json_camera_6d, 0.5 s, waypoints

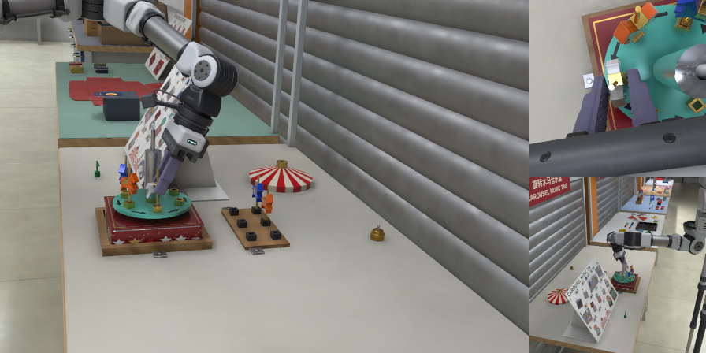R -193 15 1164, -46 87 15, -32 -33 89, 21. Base. Camera 509, 7 -95 -31
{"arm": {"position": [-0.193, 0.015, 1.164], "rotation": [-0.828, -0.361, -0.429, -0.320, -0.325, 0.890], "gripper": 0.021}, "base": [0.000, 0.000, 0.000]}

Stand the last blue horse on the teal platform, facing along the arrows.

{"arm": {"position": [-0.170, -0.024, 1.160], "rotation": [-0.846, -0.380, -0.374, -0.256, -0.326, 0.910], "gripper": 0.021}, "base": [0.000, 0.000, 0.000]}
